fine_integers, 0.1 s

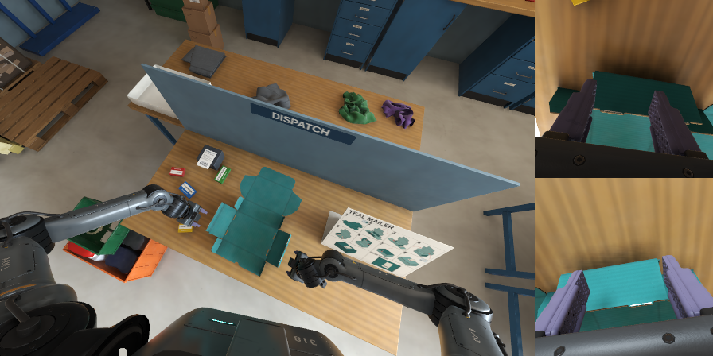R 169 -116 943, 4 14 -99, -97 25 0, 77. L 286 350 950, -3 -14 -99, 97 -26 0, 56. Base. Head 10 69. Camera 215 10 1813, 36 6 -93, 18 -98 0
16920,-11595,94257,-18481,23945,1339,7736,28576,34982,95037,24166,18568,-1672,5599,0,0,0,1761,12013

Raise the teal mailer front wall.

14328,-8386,96459,-18559,24054,1258,9386,23699,30479,96033,24064,18491,-1906,9400,1,-8,-2,1759,12012
